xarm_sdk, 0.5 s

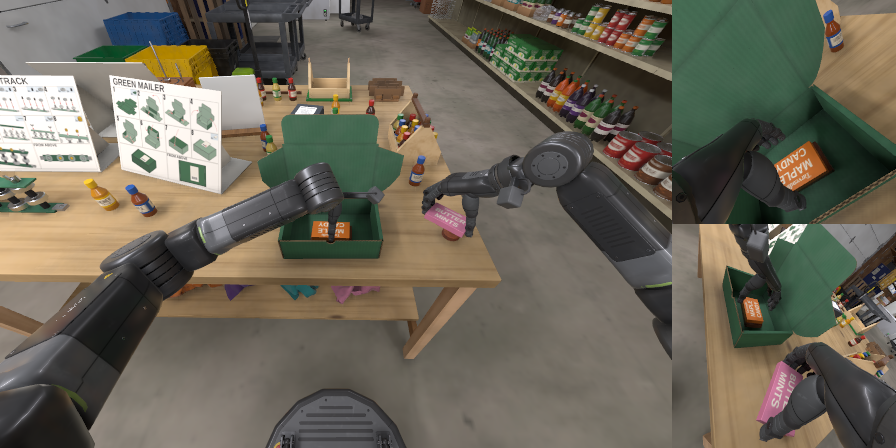R 474 -246 972, -1 1 -100, 70 71 0, 87, tips 15 -10 123, 21 91 125, 4 92 125, -13 93 122, -28 88 109. L 528 6 905, 0 0 -100, -100 6 0, 86, tips 15 4 124, 21 -97 126, 4 -97 125, -12 -98 122, -28 -96 106. Base. Head 0 46. Camera 93 -2 1381, 67 0 -75, 0 -100 0
right.set_servo_cartesian([473.8, -245.6, 972.2, -180.0, -1.0, 135.4])
right.set_gripper_position(770)
right.move_thumb(14.8, -10.5, 123.4)
right.move_index(20.8, 90.8, 125.4)
right.move_middle(4.2, 92.1, 124.9)
right.move_ring(-13.2, 93.5, 121.7)
right.move_little(-27.9, 88.4, 109.3)
left.set_servo_cartesian([527.8, 6.3, 905.4, -180.0, 0.0, -93.6])
left.set_gripper_position(761)
left.move_thumb(14.6, 3.6, 124.5)
left.move_index(20.9, -97.3, 125.5)
left.move_middle(3.8, -97.3, 125.1)
left.move_ring(-12.2, -97.8, 121.6)
left.move_little(-27.7, -96.3, 106.4)
base.move(0.0, 0.0, 0.0)
head.move(0.0, 45.9)

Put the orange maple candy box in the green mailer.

right.set_servo_cartesian([478.2, -204.2, 970.8, -180.2, -0.9, 141.0])
right.set_gripper_position(637)
right.move_thumb(14.5, 3.9, 126.3)
right.move_index(20.2, 81.0, 125.6)
right.move_middle(4.1, 87.0, 125.0)
right.move_ring(-13.3, 92.7, 121.7)
right.move_little(-27.9, 89.0, 109.2)
left.set_servo_cartesian([494.9, 72.0, 968.1, -176.6, -9.1, -94.2])
left.set_gripper_position(764)
left.move_thumb(14.7, 4.1, 124.5)
left.move_index(20.9, -97.5, 125.5)
left.move_middle(3.9, -97.5, 125.1)
left.move_ring(-12.1, -97.7, 121.7)
left.move_little(-28.1, -98.2, 106.1)
base.move(0.1, 0.0, 0.0)
